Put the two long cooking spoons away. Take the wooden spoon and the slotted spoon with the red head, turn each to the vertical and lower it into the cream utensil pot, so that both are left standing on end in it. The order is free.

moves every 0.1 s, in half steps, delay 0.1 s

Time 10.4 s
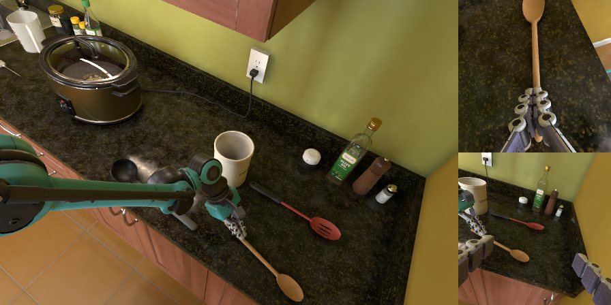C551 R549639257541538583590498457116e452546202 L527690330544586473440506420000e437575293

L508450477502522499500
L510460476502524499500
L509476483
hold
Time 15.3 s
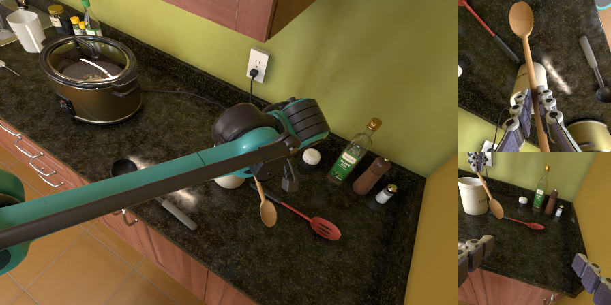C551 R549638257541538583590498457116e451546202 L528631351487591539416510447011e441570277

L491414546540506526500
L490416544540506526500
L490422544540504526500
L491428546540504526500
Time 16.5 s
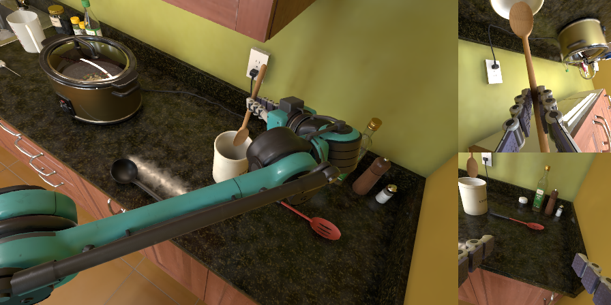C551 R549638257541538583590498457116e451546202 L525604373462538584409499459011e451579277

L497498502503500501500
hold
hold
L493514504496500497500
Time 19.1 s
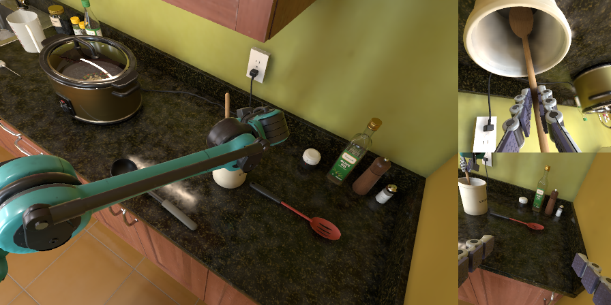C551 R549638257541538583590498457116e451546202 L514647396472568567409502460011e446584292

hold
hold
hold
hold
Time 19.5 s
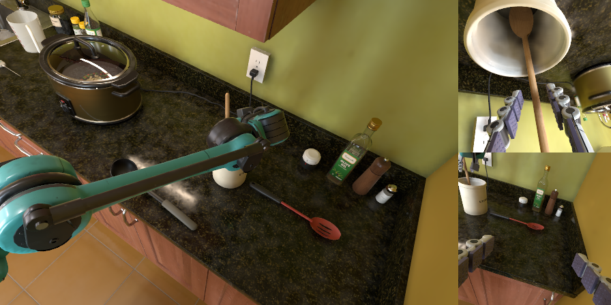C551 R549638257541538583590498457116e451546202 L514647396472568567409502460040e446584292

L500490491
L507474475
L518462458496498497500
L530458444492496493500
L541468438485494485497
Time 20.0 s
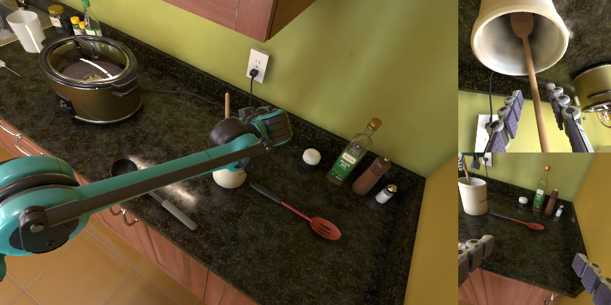C551 R549638257541538583590498457116e451546202 L516643391472569566409502459040e447582289

L549484440479492479500
L554502445475490475500
L557514450471488473496
L558522452469488469497
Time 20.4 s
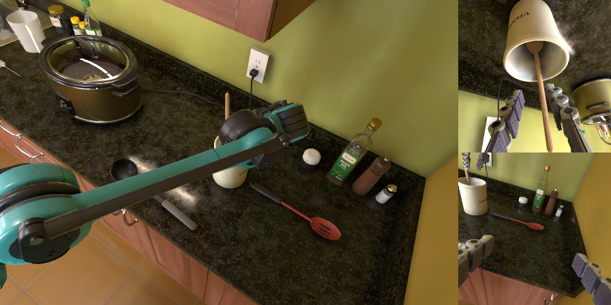C551 R549638256541538583590498457116e451546202 L524641383476578558411506455037e448584288

L557526454469488469500
L555532455468488467500
L553538459466488468500
L550546463466488468496
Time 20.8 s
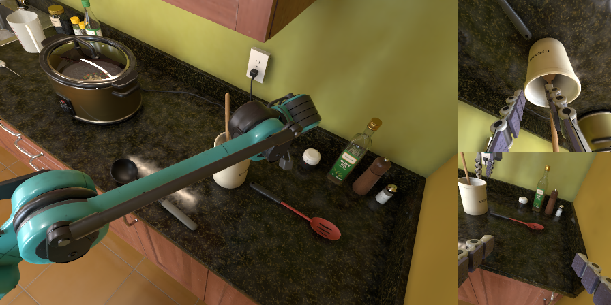C551 R549638257541538583590498457116e451546202 L534645375487590542416513447034e452590290

L549552468466488468500
L547558469468486467500
L544562473468486467500
L543566474468486467500
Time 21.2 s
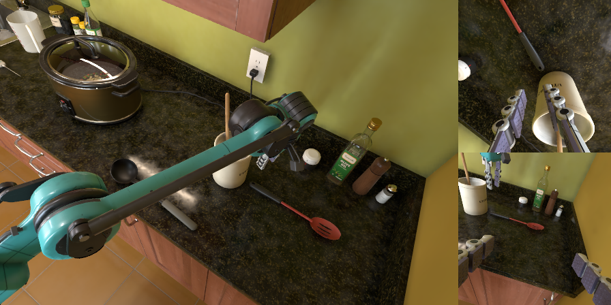C551 R549638257541538583590498457116e451546202 L543654369502597523423516438030e453596294

L542566477468488467500
L542568477467488466500
L540568477467488466500
L538568478468488467500
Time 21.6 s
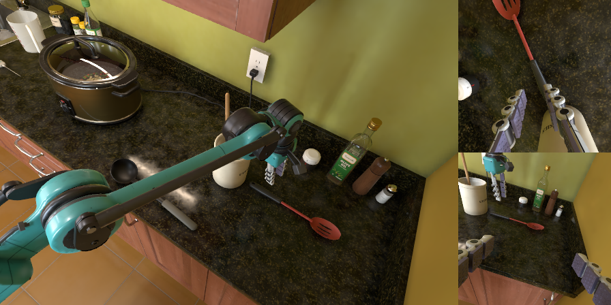C551 R549638257541538583590498457116e451546202 L552667364521598504433517428030e452599298

L538566478469488469500
L534560483471488473500
L528552484475490475500
L519536489481492483500
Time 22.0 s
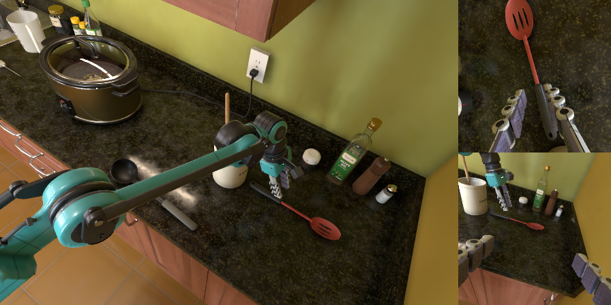C551 R549638257541538583590498457116e451546202 L558677361536593491440516421030e452603301

L509518492490496490500
hold
hold
hold
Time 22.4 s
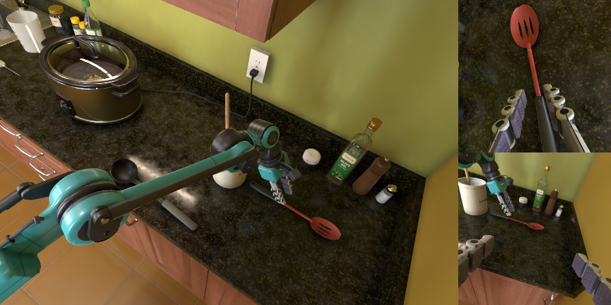C551 R549638257541538583590498457116e451546202 L561682359544589484444513418030e452606303

L499508498500500500496
L504520495500500500494
L508534493
L510536494502500499497
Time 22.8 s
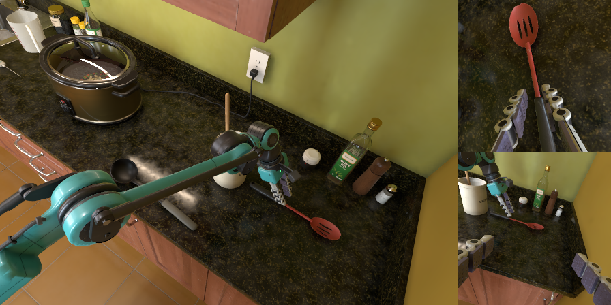C551 R549638257541538583590498457116e451546202 L562685359544588484444513418024e452607303

L509534495
L508528493
L506522494
L504516495
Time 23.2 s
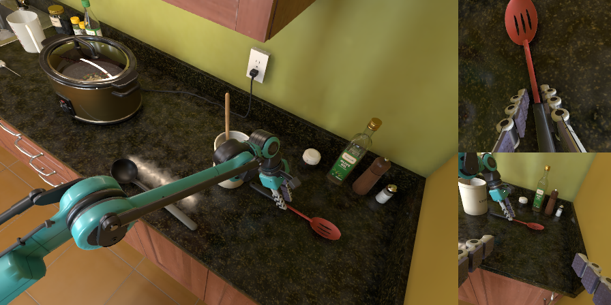C551 R549638257541538583590498457116e451546202 L564692358544588485444514418022e454612303

hold
hold
L499500498499500498479
hold
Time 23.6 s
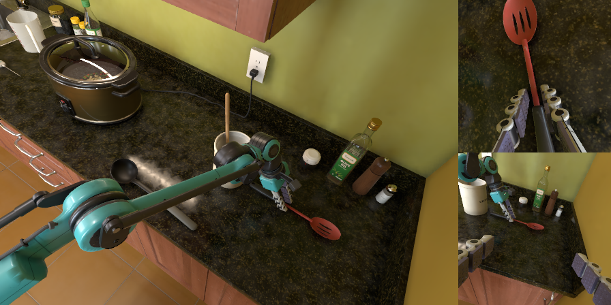C551 R549638256541538583590498457116e451546202 L564693358544588485444514418021e454614303

hold
hold
hold
hold
hold
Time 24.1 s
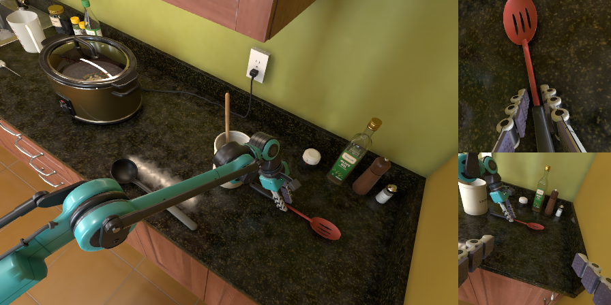C551 R549638257541538583590498457116e452546202 L564693358545588484444514418018e454614303

hold
hold
hold
L497482499501500502500
L499464498504500503500
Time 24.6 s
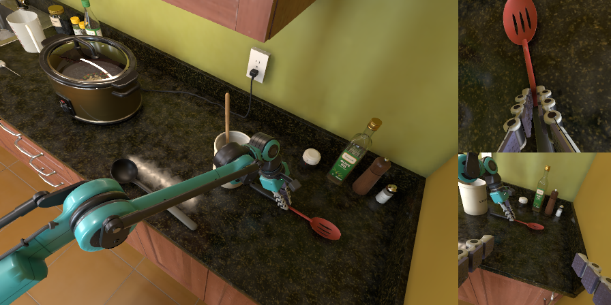C551 R549638257541538583590498457116e451546202 L565693358545588485444514418008e454614303

L503440496507502505500
L504424491516506507500
L506412490522508511500
L505408488529510516500
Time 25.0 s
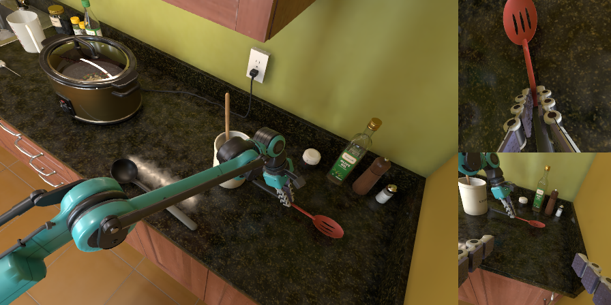C551 R549638257541538583590498457116e451546202 L565686358542590487443515420008e455610301

L500406491535510517500
L494404494539512520500
L481404499539510520500
L468402504537510521500
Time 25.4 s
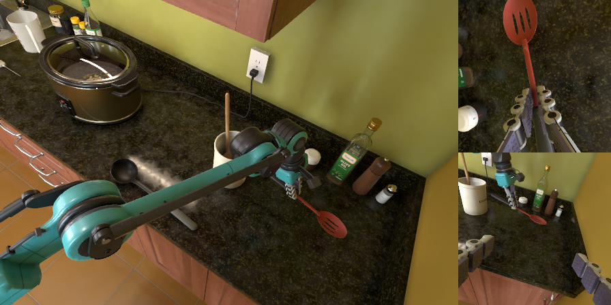C551 R549638257541538583590498457116e451546202 L566669356531595505435525428008e456601294

L456402511538508522500
L444400518538506522500
L436400520539504524500
L428400522539504524500
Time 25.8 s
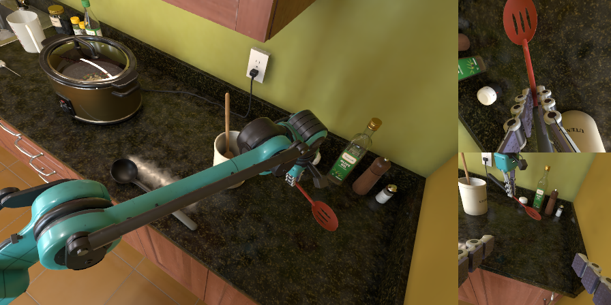C551 R549638257541538583590498457116e451546202 L560655358520595522429530436008e454593289

L422400525539502524500
L418398525537502525500
L418398525538502527500
L419400527536500528500
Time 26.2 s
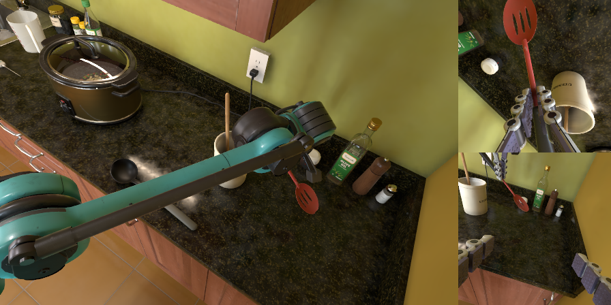C551 R549638257541538583590498457116e451546202 L546636362506589545422532446008e447578282

L422404528536500528500
L422406528536498528500
L422410528536500528500
L424416529536498528500
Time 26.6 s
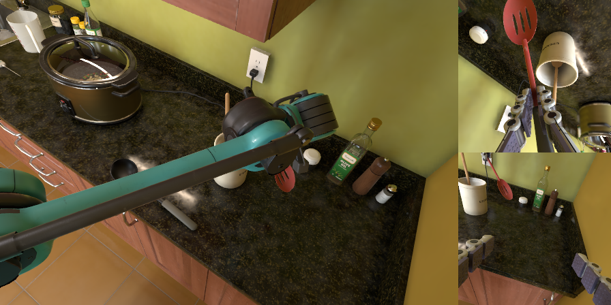C551 R549638257541538583590498457116e451546202 L533620367492578562417530453008e442571277

L426426532535498531500
L433438535535498531500
L438454541533498530500
L446470542530498529500
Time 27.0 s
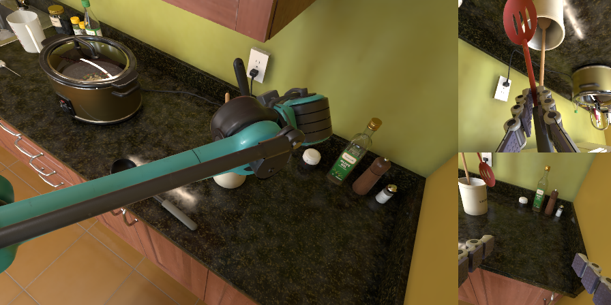C551 R549638257541538583590498457116e452546202 L522608372480561577412524458008e438567275

L454484540525498527500
L463494532520500523500
L478498522512500514500
hold
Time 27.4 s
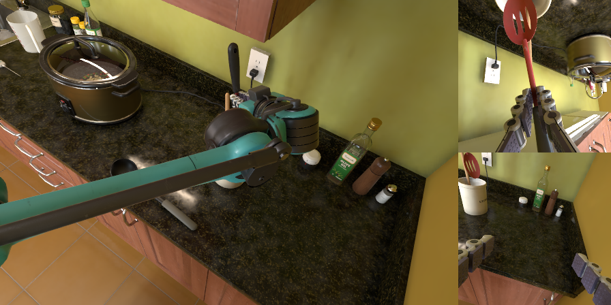C551 R549638257541538583590498457116e451546202 L515606379471546584410516461008e438567276

hold
hold
L500514500499500503500
L504534500501500506500
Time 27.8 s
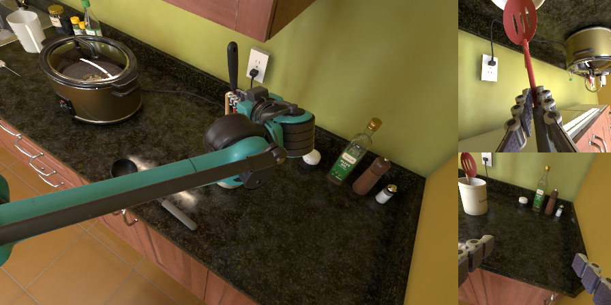C551 R549638257541538583590498457116e451546202 L514606380471544585409515461008e438567276

L509556500501498511500
L515570498502498512500
L519580494504498516500
L523584487507498517500
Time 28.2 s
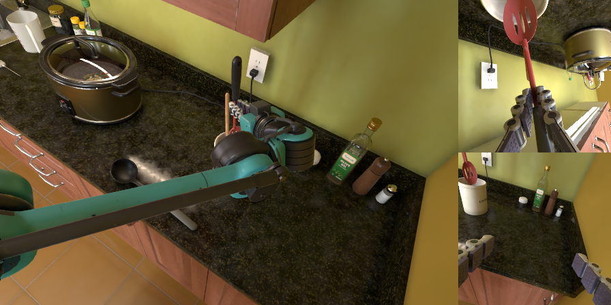C551 R549638257541538583590498457116e451546202 L517618380467541585409509460008e444573278

L524584482513498518500
L527584478515498519500
L528586477516500521500
L527584478516498521500
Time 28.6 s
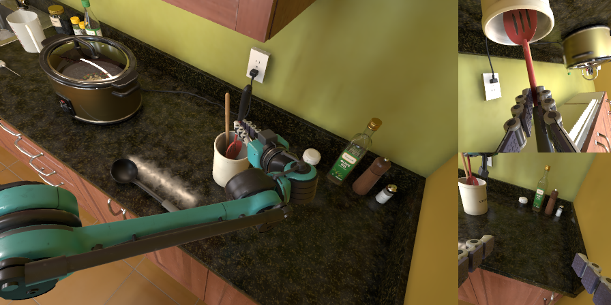C551 R549638257541538583590498457116e451546202 L522633377462529588408502460008e453583279

L525576479515498519500
L521566481515498515500
L514550483513500511500
L507538484511500508500
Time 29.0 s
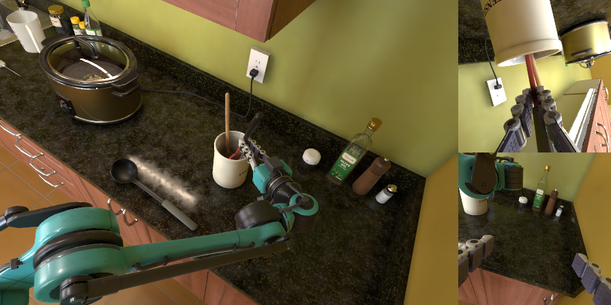C551 R549638257541538583590498457116e451546202 L526644374459518589409496459008e460594279

L506526485507500505500
L506522485507500505500
L505518488506500503500
L502516492506500503500
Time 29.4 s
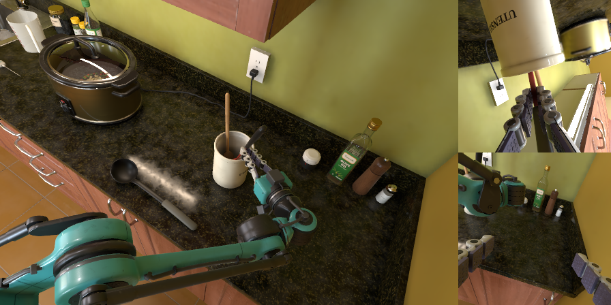C551 R549638257541538583590498457116e451546202 L528650371459512590409495459008e464602279

L500508496
hold
hold
hold
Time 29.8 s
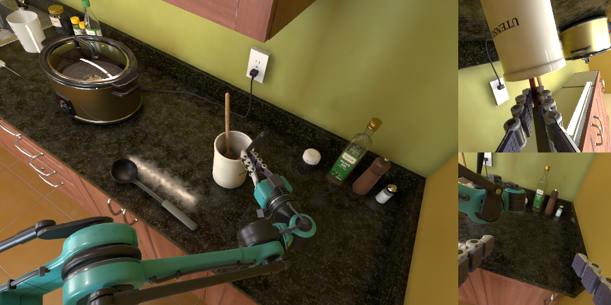C551 R549638257541538583590498457116e451546202 L528652371458510590409495459008e465603279

L497496499500500500532
hold
hold
hold
L498498497
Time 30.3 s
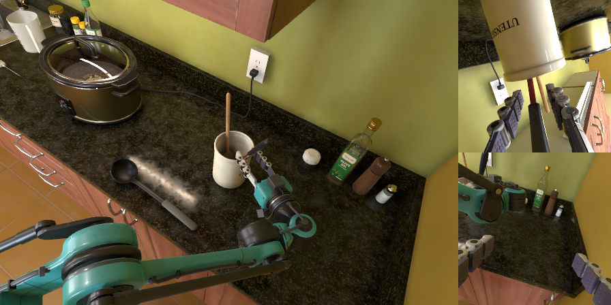C551 R549638257541538583590498457116e451546202 L528652371458510590409495459040e465603279

L504494479
L511490457500500500506
L511482434
L503474420500500500518
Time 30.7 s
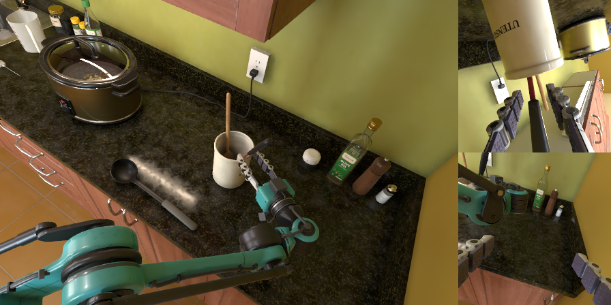C551 R549638257541538583590498457116e451546202 L529651367458510590409495459040e465603278

L483464413
L465456409500500500515
L449450414
L442448420500500500511
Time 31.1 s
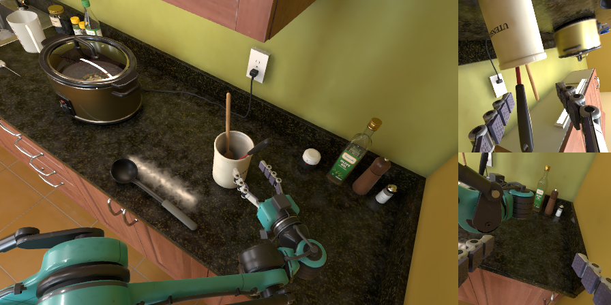C551 R549638257541538583590498457116e451546202 L527646352459510591409494459072e464595271

L446452432
L453460444
L469472465
hold
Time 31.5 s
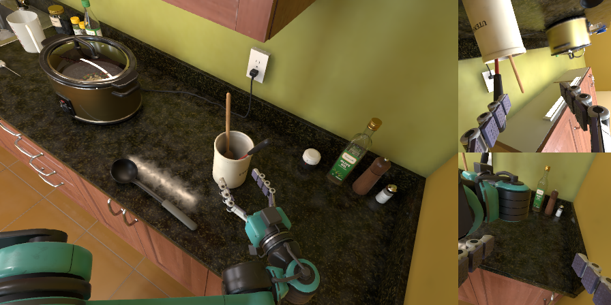C551 R549638256541538583590498457116e451546201 L519638341459510591409494460080e457582264

hold
L497496499502498499500
hold
hold
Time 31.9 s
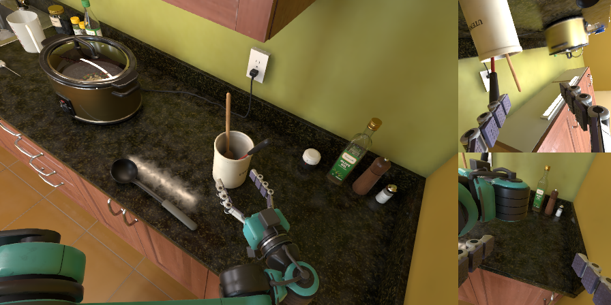C551 R549638257541538583590498457116e451546201 L518637340459510591409495459080e456580264

hold
L496498500
hold
hold
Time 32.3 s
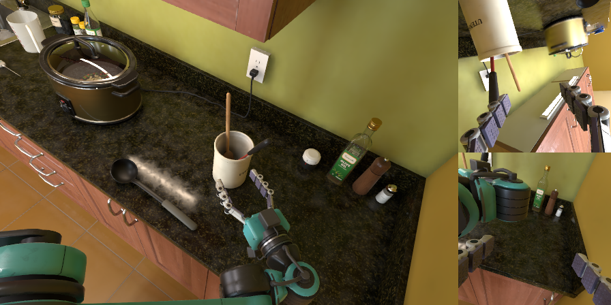C551 R549638257541538583590498457116e451546201 L518637340459509591409495459080e456581264

hold
hold
hold
hold
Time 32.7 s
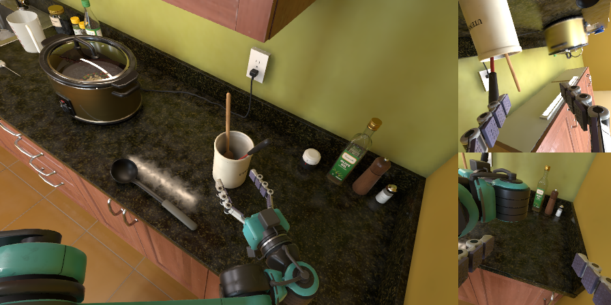C551 R549638257541538583590498457116e451546201 L518637340459509591409495459080e456581264

done
